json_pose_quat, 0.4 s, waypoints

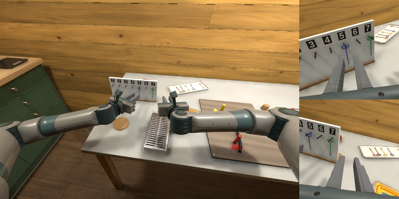R 672 -10 123, 91 18 -37, 20 -98 0, 22. L 701 172 100, 91 -27 -32, -29 -96 -3, 22. Base. Camera 139 12 573, 75 10 -66, 14 -99 0
{"right": {"position": [0.672, -0.010, 0.123], "rotation": [0.054, -0.824, -0.083, -0.558], "gripper": 0.022}, "left": {"position": [0.701, 0.172, 0.100], "rotation": [0.073, 0.802, -0.128, 0.579], "gripper": 0.022}, "base": [0.000, 0.000, 0.000]}

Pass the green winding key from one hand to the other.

{"right": {"position": [0.713, 0.058, 0.071], "rotation": [0.011, -0.821, -0.017, -0.571]}, "left": {"position": [0.663, 0.195, 0.120], "rotation": [0.210, 0.723, -0.359, 0.551]}}
